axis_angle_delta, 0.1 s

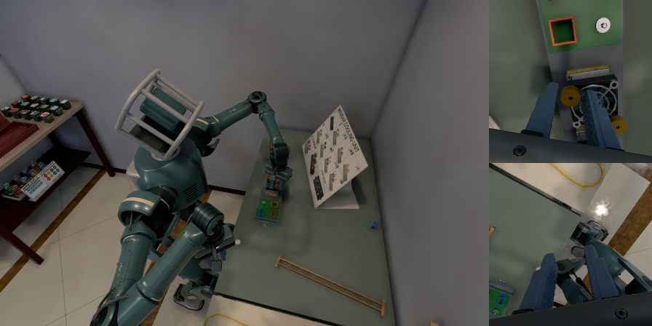R 302 -278 274, 0 0 -100, -74 -67 1, 31. L 411 199 104, 0 0 -100, -93 36 0, 28. Base. Camera 492 -600 1011, -20 69 -69, 97 26 -2

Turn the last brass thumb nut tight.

right position: 0.0 0.0 0.0
left position: 0.0 0.0 0.0; rotation: 0.00 0.00 1.00 21.0
